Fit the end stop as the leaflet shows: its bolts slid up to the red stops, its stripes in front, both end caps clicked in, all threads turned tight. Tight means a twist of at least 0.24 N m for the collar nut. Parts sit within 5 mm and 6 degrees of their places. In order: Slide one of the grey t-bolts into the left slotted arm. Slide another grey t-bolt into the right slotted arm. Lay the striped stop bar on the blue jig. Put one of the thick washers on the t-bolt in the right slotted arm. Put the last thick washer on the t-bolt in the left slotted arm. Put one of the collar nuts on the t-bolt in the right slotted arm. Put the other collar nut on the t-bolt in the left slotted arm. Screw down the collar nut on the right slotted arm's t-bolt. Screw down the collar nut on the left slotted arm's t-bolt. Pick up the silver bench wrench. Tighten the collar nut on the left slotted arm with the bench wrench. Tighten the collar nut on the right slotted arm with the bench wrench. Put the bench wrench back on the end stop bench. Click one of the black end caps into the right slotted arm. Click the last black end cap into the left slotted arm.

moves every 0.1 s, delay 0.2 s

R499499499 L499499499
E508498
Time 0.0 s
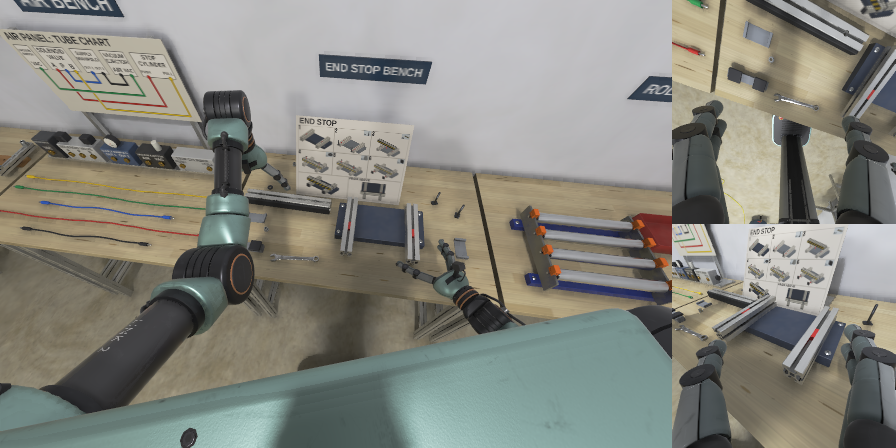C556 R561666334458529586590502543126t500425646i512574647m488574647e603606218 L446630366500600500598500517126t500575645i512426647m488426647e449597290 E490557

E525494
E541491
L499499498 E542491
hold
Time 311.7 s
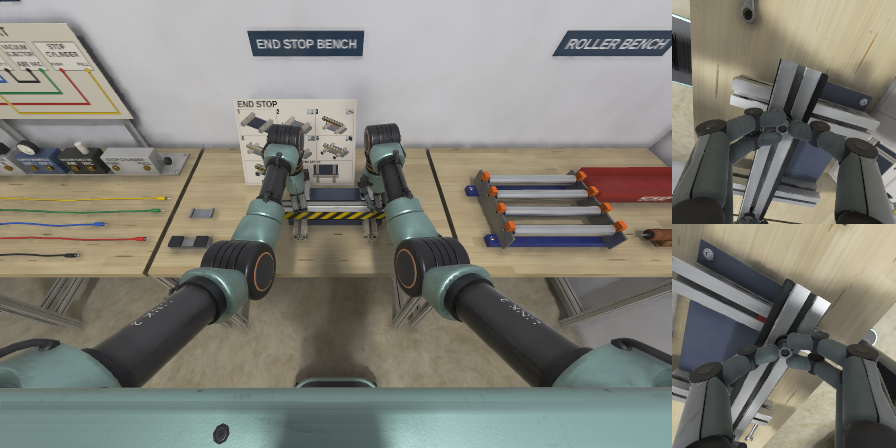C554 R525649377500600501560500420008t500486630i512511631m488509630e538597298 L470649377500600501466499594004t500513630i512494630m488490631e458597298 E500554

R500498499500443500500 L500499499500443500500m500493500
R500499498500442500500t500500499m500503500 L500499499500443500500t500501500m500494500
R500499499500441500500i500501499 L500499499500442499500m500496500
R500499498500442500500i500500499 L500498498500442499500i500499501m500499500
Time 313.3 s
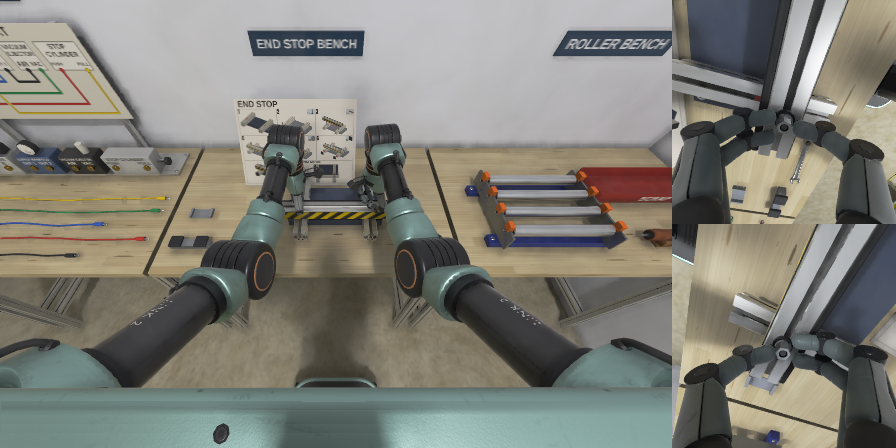C554 R525649377500600500427500569016t500483630i512516631m488516631e538596298 L470649377500600500550500413016t500517630i512484631m488484630e458597298 E500554

R500498499500443500500 L500499498500443499500
R500498499500441500500 L500499498500441499500
R500499499501441500500 L500499499500441500500
R500499498501442500500 L500499499500442500500
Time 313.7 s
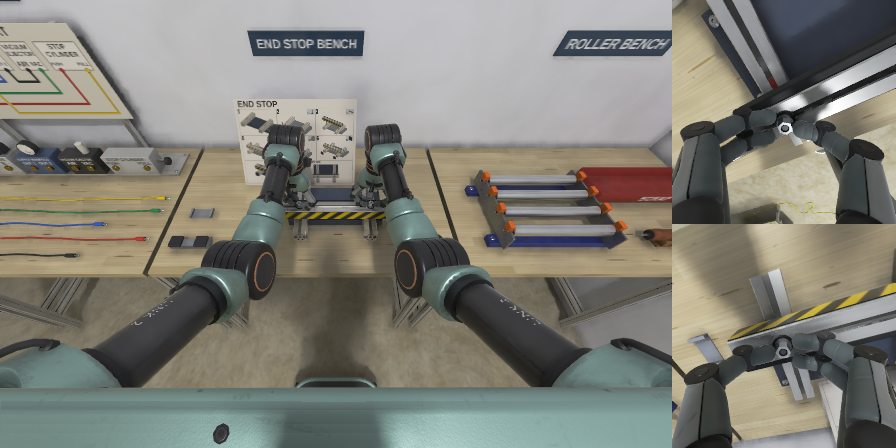C554 R525649377500600500400500503016t500483630i512516631m488516631e538596298 L470649377500600500595500469016t500517630i512484631m488484630e458597298 E500554

R500499498500443499500 L500498499500443500500
R500499498500446499500 L500499498501446500500
R500499499500465500500 L500499498501465500500
R500499498500486500500 L500499498500486500500
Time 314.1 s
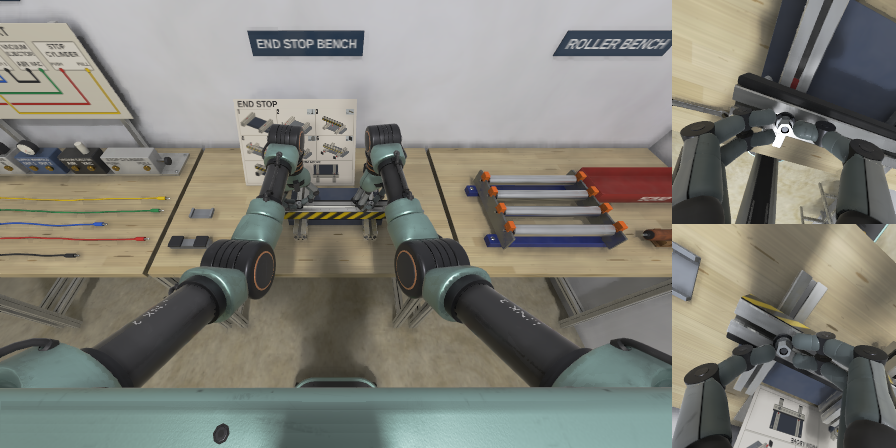C554 R525649377500600500430500428016t500483630i512516631m488516630e538596298 L470649377500600500587500549016t500517630i512484631m488484630e458597298 E500554

hold
hold
R500499499500502500500t500504500i500496500m500496500 L499499499500502500500t500496500i500505500m500504500
R500499499500506500500t500505500i500495500m500495500 L499499499500506500500t500495500m500505500
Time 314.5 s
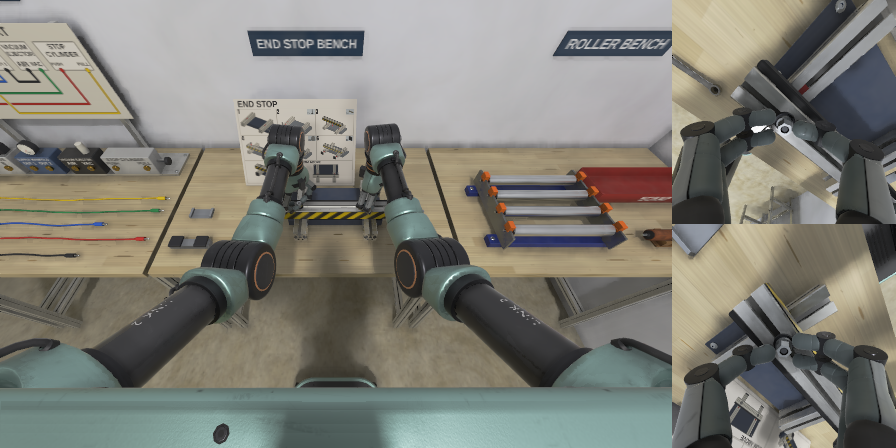C554 R525649377500600500447500415016t500483630i512516631m488516631e538596298 L470649377500600500575500566016t500517630i512484631m488484630e458597297 E500554

R500498499501516500500t500505500i500495500 L500499499500516500500i500505500m500505500
R501499498501527500500t500501500i500495500m500495500 L500499498500527500500t500501500i500505500m500505500
R500499498500541500500t500498499i500500499m500495500 L500499498500541500500i500505500m500501500
R500499498500552501500t500498499i500500499m500495500 L500499498500552500500i500505500
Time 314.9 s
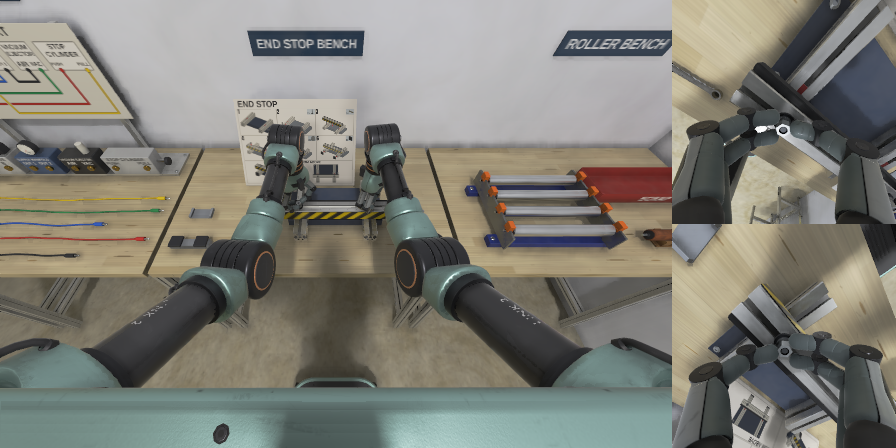C554 R525649377500600501431501428008t500487630i512513631m488511631e538597298 L470649377500600500587500549008t500514630i512489631m488488631e458597298 E500554

R500499499500557501500t500502498i500499499m500500499 L500499499500557500500t500498499i500501499m500501500
R500499499500557500500t500505498i500496499m500499498 L500499498500557500500t500495497i500502497m500504498
R500499499500559500500t500508497i500494498m500498498 L500499498500559500500t500492496i500504497m500506497
R500499498500558500500t500507497i500494497m500496498 L500499498501558500500t500492496i500505497
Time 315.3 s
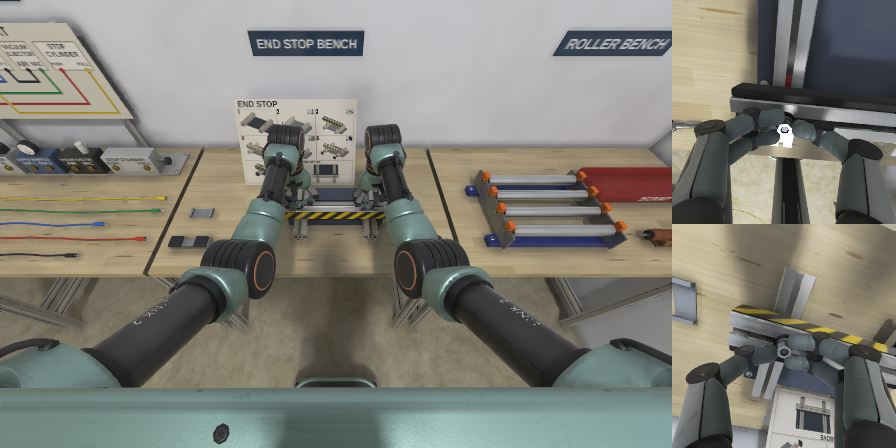C554 R525649377500600500401500487007t500486629i512512630m488508630e538596298 L470649377500600500599500484008t500516630i512492631m488489631e458597298 E500554

R500499498500559501500t500507496i500493497 L500499499501559500500i500507497m500506497
R500499498500559500500t500507496 L500499499500559500500i500507496
R500499499500557500500 L499499499500557501500
R500499499500558500500i500493496 L499499498500558501500
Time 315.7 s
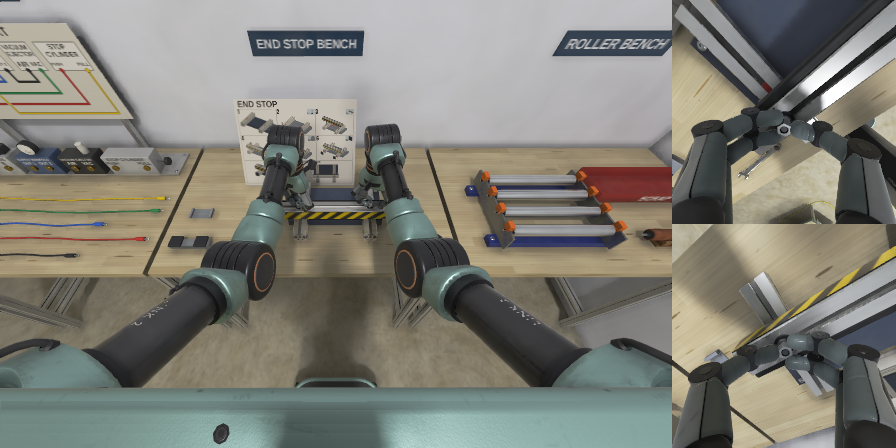C554 R525649377500600500430500572006t500487629i512511631m488508630e538596298 L470649377500600501546501411007t500515630i512491631m488490631e458597298 E500554

R500499499500558500500 L499499498500558501500
R500499498500558500500 L499499498500559500500
R500499498500558500500 L499499499500558500500
R500499499500559500500 L499499499500558500500
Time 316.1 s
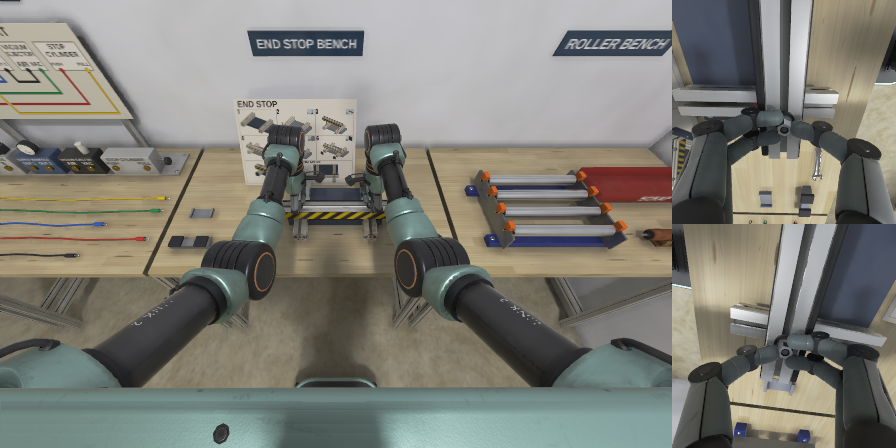C554 R525649377500600500495500600006t500487629i512511631m488508630e538596298 L470649377500600501476501403007t500515630i512491631m488490631e458597297 E500554

R500499499500558500500 L499499499500558501500
R499499499501557500500 L499499499500558501500
R499499498501558500500 L499499498500559501500
R499499498500559500500 L499499498500558500500
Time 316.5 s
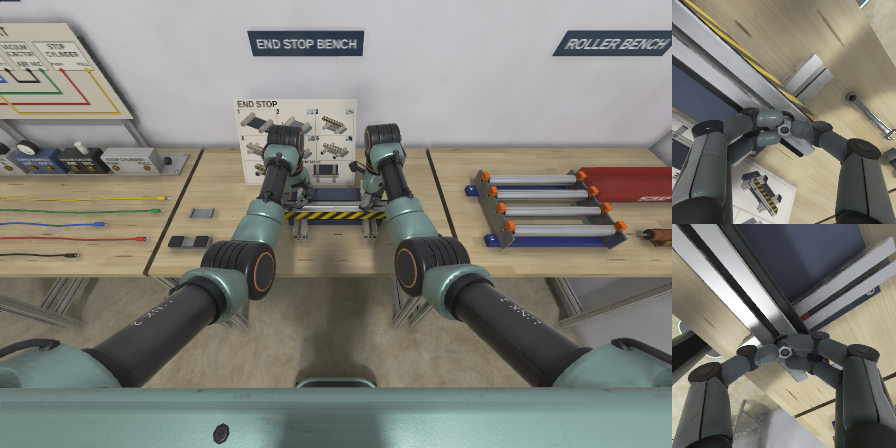C554 R525649377500600500570500571006t500487629i512511631m488508630e538596298 L470649377500600501412500452007t500515630i512491631m488490631e458597297 E500554

R500499498500558501500 L499499498500557500500
R500499499500558501500 L499499499500558501500
R500499499500559500500 L500499499500559501500
R500499499500559500500 L500499499500559501500
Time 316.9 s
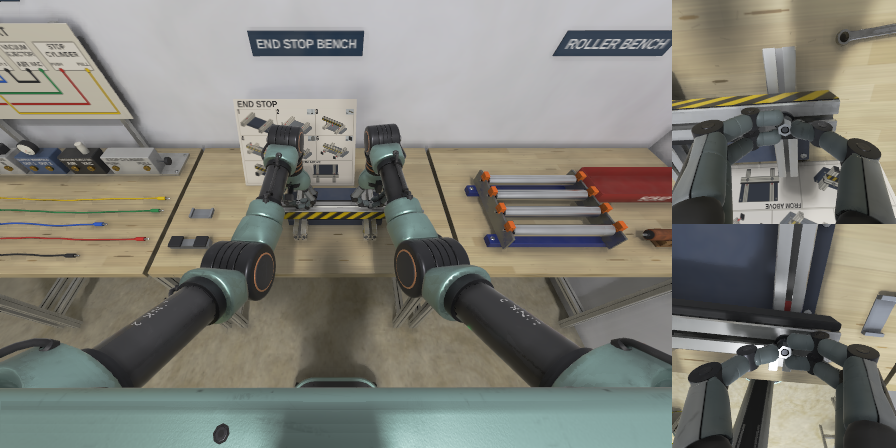C554 R525649377499600500599501486006t500487630i512511631m488508630e538597298 L470649377500600501409500542007t500515630i512491631m488490631e458597297 E500554

R500499499500559500500 L499499499500559500500
R500499498500554500500 L499499498500554500500
R500499498500535500500 L500499498500536500500
R499499498500514500500
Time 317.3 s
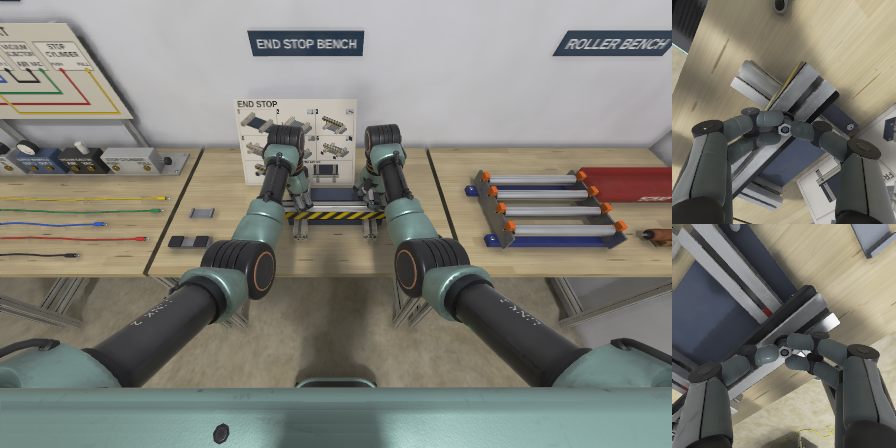C554 R525649377500600500565500424006t500487630i512511631m488508630e538596298 L470649377500600500460500592007t500515630i512491631m488490631e458597298 E500554

L500499499t500493496i500505497m500505497
Rm500497499 Lt500494497i500505498m500504498
R500499499
Rt500506496i500494497m500498499 Lt500496497i500503498m500503498
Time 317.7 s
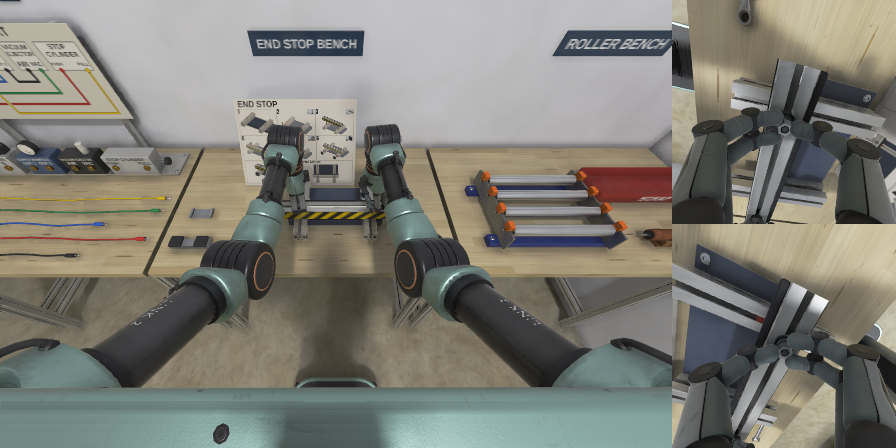C554 R525649377500600500547500412006t500487630i512511631m488508630e538596298 L470649377500600500480500598007t500515630i512491631m488490631e458597298 E500554

R500499499500499500500t500502499i500498499m500499500 L500499499500498500500t500499499i500501499m500501499
R500499499500495500500t500499500i500501500m500501500 L500499499500495500500t500501500i500499500m500499500
R500499499501485500500t500498500i500502500m500502500 L500499499500485500500t500502500i500498500m500498500
R501499499501473500500t500496500i500504500m500504500 L500499499501473500500t500504500i500496500m500496500
R500499498500459500500t500495500i500504500m500505500 L500499499501459500500t500505500i500495500m500496500
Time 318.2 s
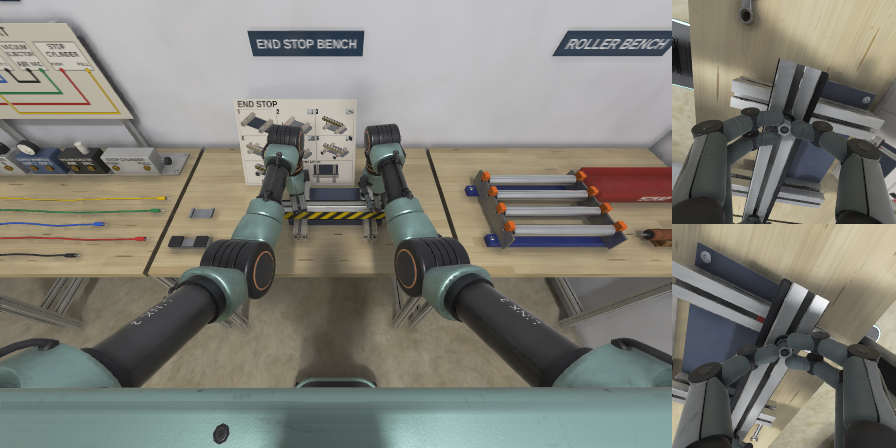C554 R525649377500600500555500417008t500486630i512512631m488509630e538596298 L470649377500600500471500596009t500515630i512490631m488489631e458597298 E500554

R500499498500448500500t500497500 L500499498500449500500t500502500i500495500m500496500
R500499498500443500500m500502500 L500499498500443500500i500496500
R500499499500442500500m500503500 L500499498500442500500t500498500
R501498499500442500500t500501500 L500499498500442499500
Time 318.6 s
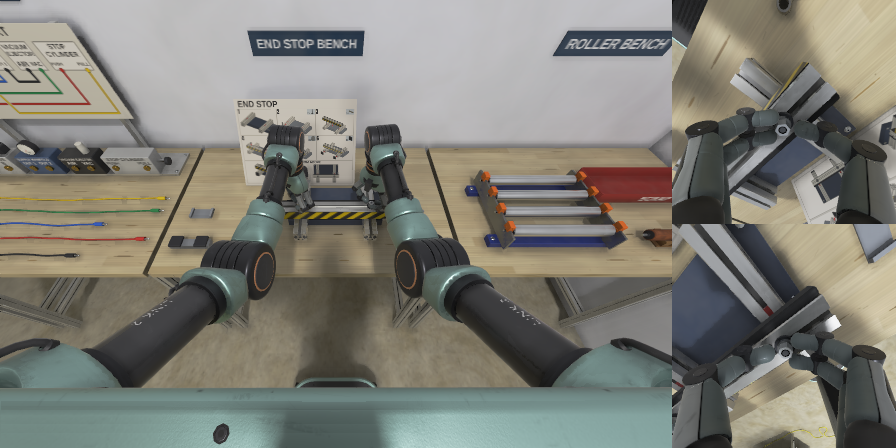C554 R525649377500600500595500470016t500482630i512516631m488513630e538596298 L470649377500600501417499556017t500519630i512485631m488485631e458597297 E500554

R501498499501441500500 L500498499500442499500
R500499498501442500500m500501501 L500498499500442500500
R500499498500443500500 L500499499500442500500
R500499498500442499500 L500499498500442500500
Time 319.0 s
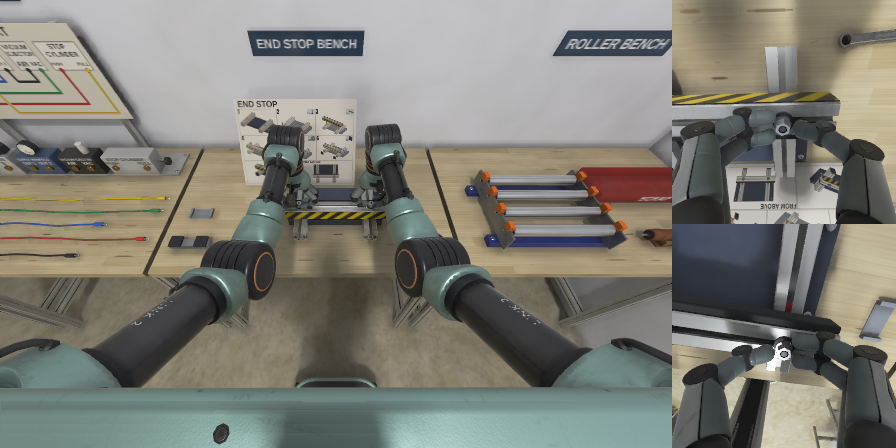C554 R525649377500600501586500550016t500483630i512516631m488515630e539597298 L470649377500600501403500477016t500517630i512484631m488484631e458597298 E500554

R500499499500442499500 L500499498500443499500
R500499498500441500500 L500498498500441499500
R500498499500443500500 L499499498500442500500
R500499498500442500500 L500499499500442500500
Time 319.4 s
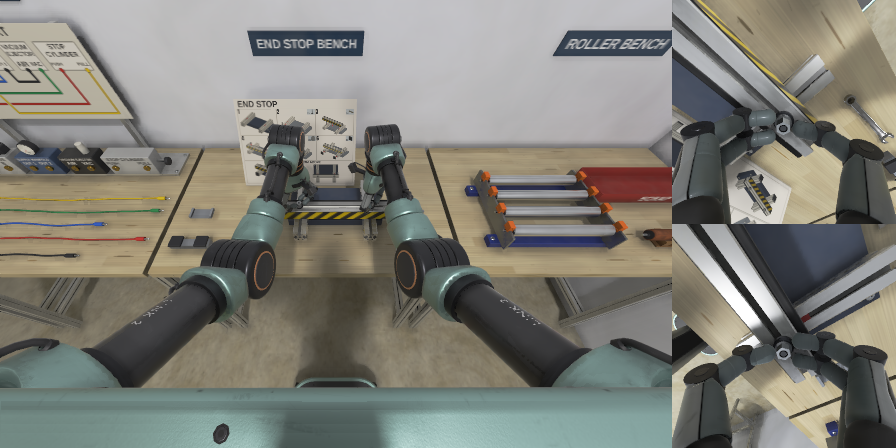C554 R525649377500600500521500598016t500483630i512516631m488516631e538596298 L470649377500600500451500413016t500517630i512484631m488484631e458597298 E500554

R500499499500442500500 L500499499501442500500
R500499498500442500500 L500499499501442500500
R500499499500442500500 L500499498500442500500
R500499498500440500500 L500499498500441499500
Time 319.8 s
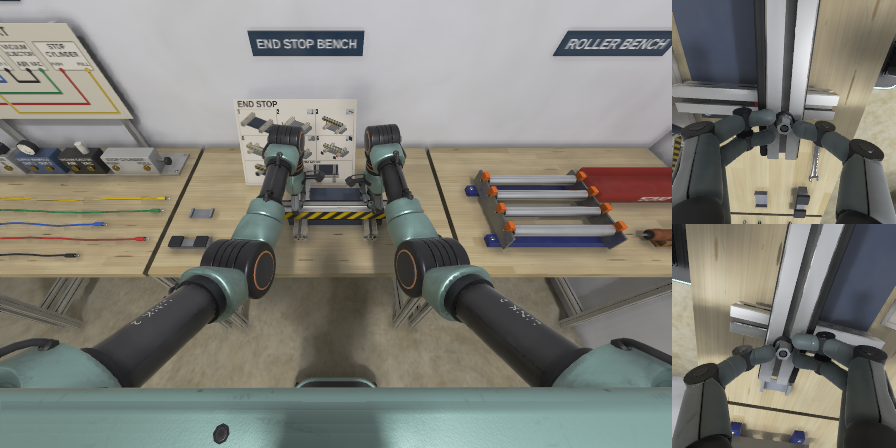C554 R525649377500600500452500588016t500483630i512516631m488516631e538596298 L470649377500600501521501402016t500517630i512484631m488484631e458597297 E500554

R501498499501442500500 L500498498500442499500
R500499498501442500500 L500499499500442500500
R500499498500442500500 L500499499500441500500
R500499498500442499500 L500499498500442500500
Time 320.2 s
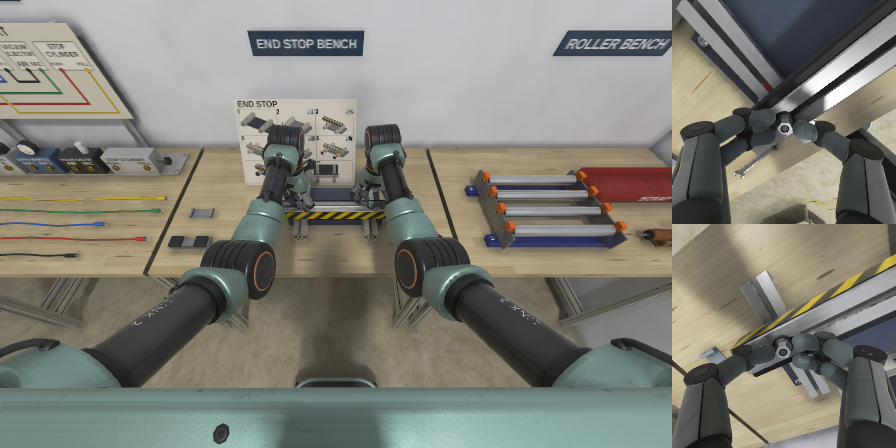C554 R525649377500600501403499523016t500483630i512516631m488516631e539597298 L470649377500600500587500450016t500517630i512484631m488484631e458597298 E500554

R500498499500441499500 L500498498501441500500
R500499499500442500500 L500499499501443500500
R500498499500445500500 L500499499500445500500
R501499498500464500500 L500499499500464499500
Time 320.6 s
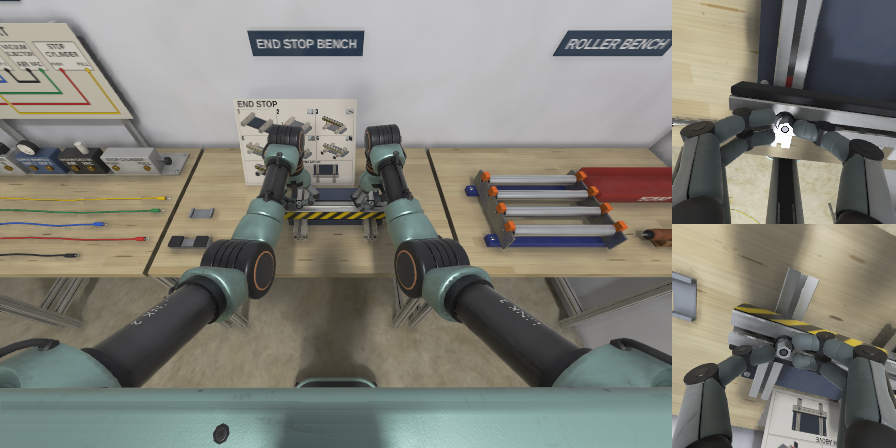C554 R525649377500600500423500436016t500483630i512516631m488516631e538596298 L470649377500600501592500539016t500517630i512484631m488484631e458597297 E500554

L500498498500486500500
hold
hold
L500499499
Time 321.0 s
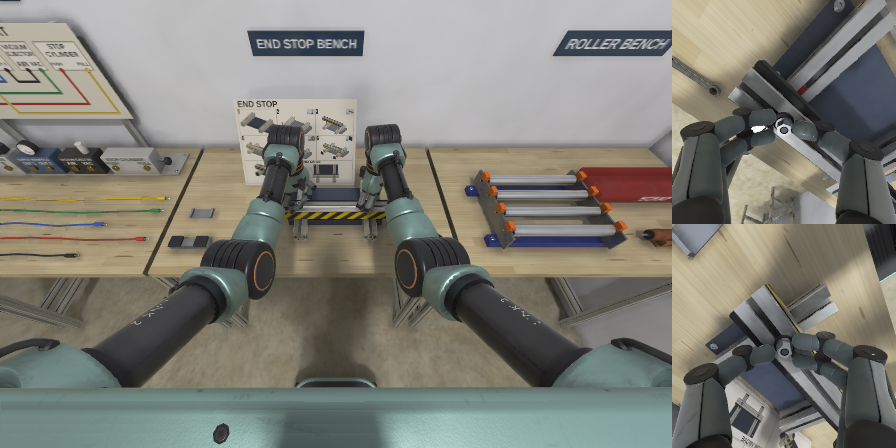C554 R525649377500600500447500415016t500483630i512516631m488516631e539596298 L470649377500600500575500566016t500517630i512484631m488484631e458597298 E500554

hold
Rt500505500i500494500m500495500 L500499499500501500500t500494500i500505500m500505500
R500499499501502500500 L500499498500502500500
R500499499501510500500t500505500m500495500 L500499498500510500500i500505500m500505500
R500499498500521500500t500499500i500499500m500494500 L500499498500521500500t500496500i500506500m500505500
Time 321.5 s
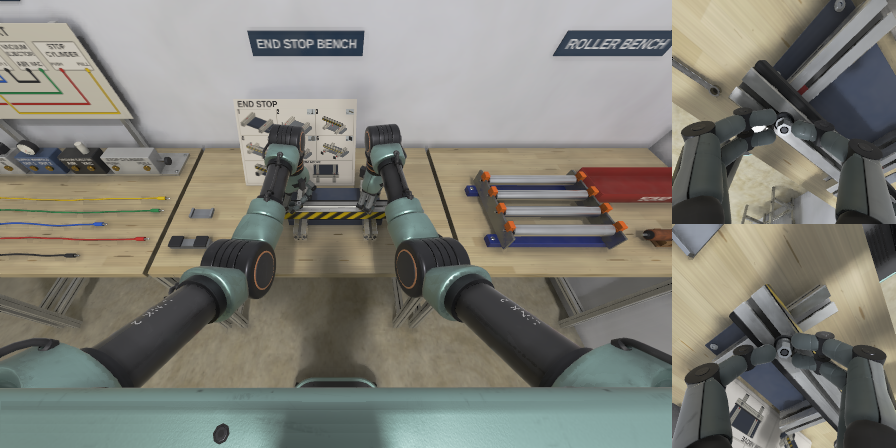C554 R525649377500600501445500417009t500486630i512513632m488512631e538596298 L470649377500600500577500564009t500513630i512488631m488487631e458597298 E500554

R500499498500534500500i500499499m500495500 L499499498500534500500t500501499i500506499m500506499
R500499499500547500500m500494500 L499499499500547500500i500506499m500506499
R500499499500555500500t500502499i500498499m500499499 L499500499500555500500i500507498m500507498
R500499499500559501500t500505497i500496498m500498498 L500499499500559500500t500497498i500502498m500502498
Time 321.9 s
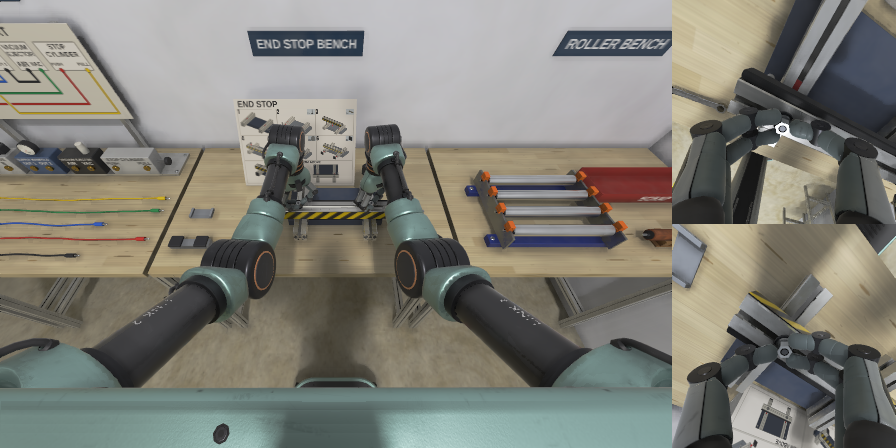C554 R525649377500600500410500456008t500485630i512512631m488507631e538596298 L470649377500600500599500516008t500516631i512491632m488491632e458597298 E500554

R500499498500559501500t500508496i500494497m500498497 L500499498500559500500t500493496i500503497m500503497
R500499498500557500500i500493496m500495496 L500499498500557500500t500490495i500505496m500505496
R500498498500559500500t500508496i500492496 L500499498500559500500t500490495
R500498499500558500500 L500499499500558500500
